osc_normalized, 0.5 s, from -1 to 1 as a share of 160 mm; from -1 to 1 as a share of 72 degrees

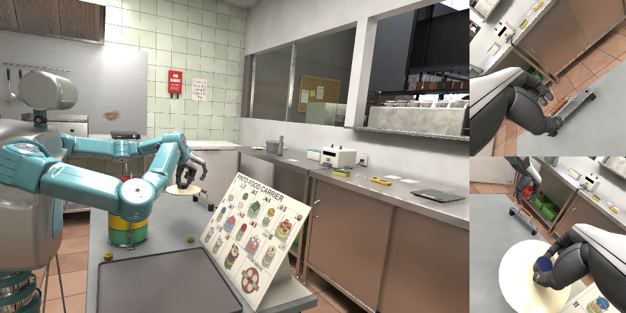R 588 -55 976, -10 23 -97, 91 41 1, 16, tips 16 25 124, 16 66 125, 7 45 62. L 727 181 936, 3 0 -100, -100 -7 -3, 34, tips 15 -22 124, 21 -71 125, 4 -71 125. Base. Camera 273 -1104 1279, 45 88 -16, 89 -45 6

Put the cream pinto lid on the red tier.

[-0.471, -0.021, 0.538, -0.003, -0.003, 0.092, 0.99, 0.000, 0.000, 0.000, 0.000, 0.000, 0.000, 0.000, 0.000, 0.000, 0.240, 0.085, -0.224, 0.000, -0.005, 0.062, 0.29, 0.000, 0.000, 0.000, 0.000, 0.000, 0.000, 0.000, 0.000, 0.000, 0.000, 0.000, 0.000]
